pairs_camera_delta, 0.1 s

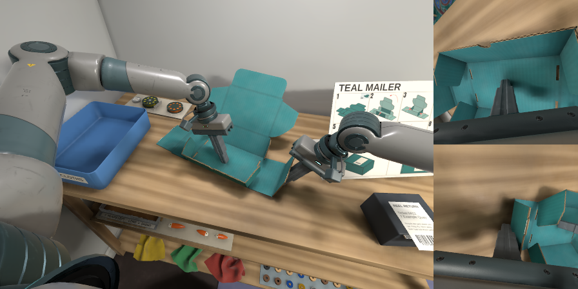R 211 111 614, -33 53 78, -80 -59 6, 0. L 27 50 680, 32 78 54, -82 -5 57, 0. Base. Head 24 44. Camera 527, 1 -71 -70

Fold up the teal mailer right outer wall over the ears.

R: position x=-16 y=-23 z=-8 rotation rx=+4.7 ry=-5.3 rz=+6.1 | L: position x=+2 y=+10 z=+4 rotation rx=-0.6 ry=+0.3 rz=-0.1 | head pan=+0.2 tilt=-0.1
